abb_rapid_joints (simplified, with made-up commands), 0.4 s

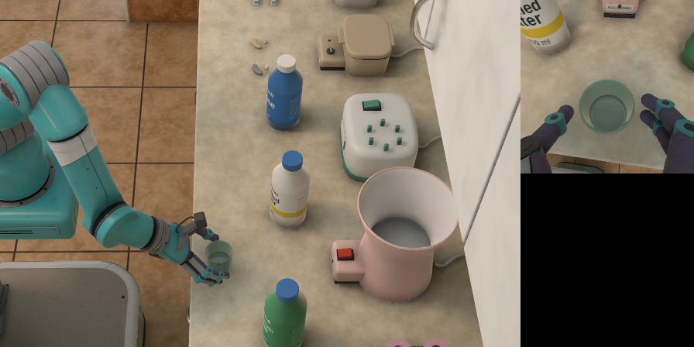R joints 46 29 126 89 44 -67, 446 -201 43, 74 11 -67, 15 -99 0, 68, tips 0 -42 122, 10 41 123, -10 41 123. Torso joints 524. Camera 472 -1030 1343, 3 62 -79, 100 -2 3
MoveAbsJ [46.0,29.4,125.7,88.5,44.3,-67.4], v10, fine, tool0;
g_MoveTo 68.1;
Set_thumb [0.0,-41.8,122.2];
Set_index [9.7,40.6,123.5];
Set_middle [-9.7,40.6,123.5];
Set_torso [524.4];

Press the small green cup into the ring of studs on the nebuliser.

MoveAbsJ [46.1,29.3,125.7,88.5,44.3,-67.3], v10, fine, tool0;
g_MoveTo 57.5;
Set_thumb [0.0,-38.0,122.2];
Set_index [9.7,34.7,123.5];
Set_middle [-9.7,34.7,123.5];
